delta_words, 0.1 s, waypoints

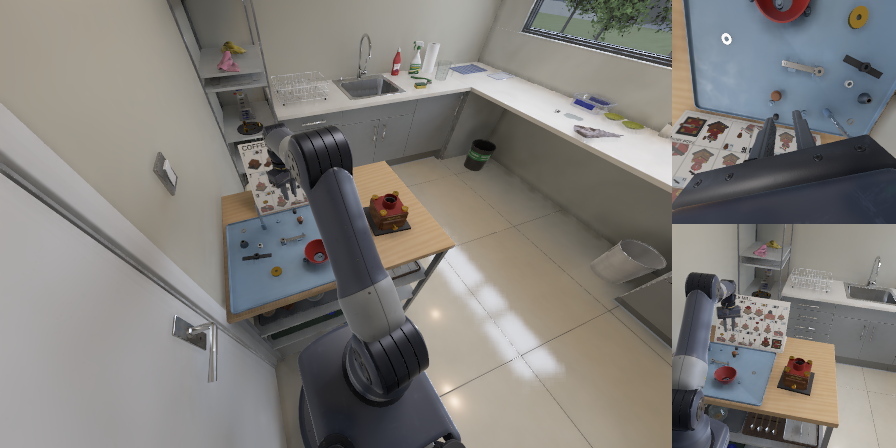R -169 562 616, 2 100 -1, -66 1 -75, 26. Base. Camera 747, 0 76 64, 100 0 0

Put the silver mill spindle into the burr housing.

R left 59 up 2 near 6 ccw 1 B500500500
